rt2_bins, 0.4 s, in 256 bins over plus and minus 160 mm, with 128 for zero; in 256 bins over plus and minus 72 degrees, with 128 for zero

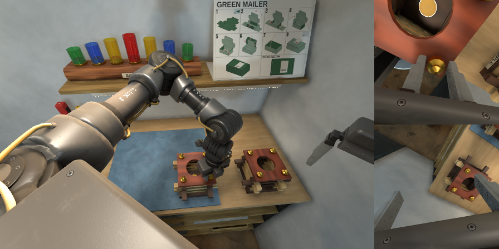R 404 -157 469, 0 0 -100, 19 98 0, 110. L 410 111 171, 0 0 -100, 82 -57 0, 33. Base. Head 32 46. Camera 119 42 764, 59 37 -72, 53 -85 0

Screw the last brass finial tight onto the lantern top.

0 128 128 128 128 128 128 0 128 128 128 128 128 213 179 128 128 128 128 128
